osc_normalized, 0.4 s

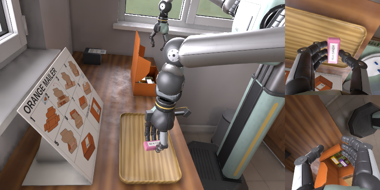R 502 -241 977, 1 -1 -100, -94 34 -1, 47, tips 0 -33 145, 23 32 147, 0 32 147, -23 32 146. L 484 498 873, 1 0 -100, -31 95 -1, 27, tips 0 25 145, 23 -21 146, 0 -20 147, -23 -19 147. Base. Camera 549 971 1336, 1 -85 -52, -99 -8 12

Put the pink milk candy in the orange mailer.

[0.001, -0.002, -0.001, 0.000, 0.000, 0.000, 0.24, 0.000, 0.000, 0.000, 0.000, 0.000, 0.000, 0.000, 0.000, 0.000, 0.000, 0.000, 0.000, -0.023, -0.672, 0.111, -0.003, 0.001, -0.028, 0.80, 0.000, 0.000, 0.000, 0.000, 0.000, 0.000, 0.000, 0.000, 0.000, 0.000, 0.000, 0.000, 0.000, 0.000, 0.000]
